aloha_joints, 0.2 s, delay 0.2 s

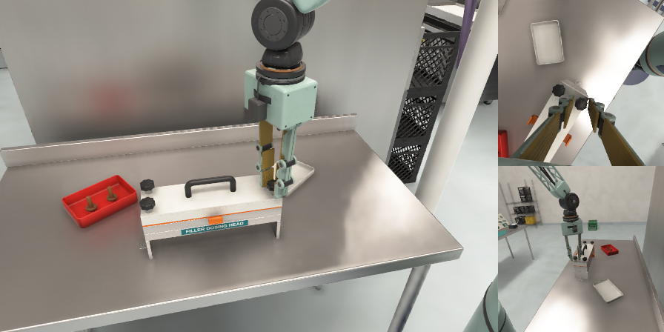R joints 41 20 123 0 37 117, 469 -382 1016, 0 0 -100, -38 92 0, 38. Torso joints 80. Base. Camera 674 234 1505, -19 -80 -57, -97 23 1
[0.716, 0.349, 2.150, 0.000, 0.643, 2.034, 0.22, 0.080, 0.000, 0.000, 0.000]

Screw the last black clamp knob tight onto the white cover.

[0.716, 0.348, 2.151, -0.001, 0.642, 1.405, 0.22, 0.080, 0.000, 0.000, 0.000]
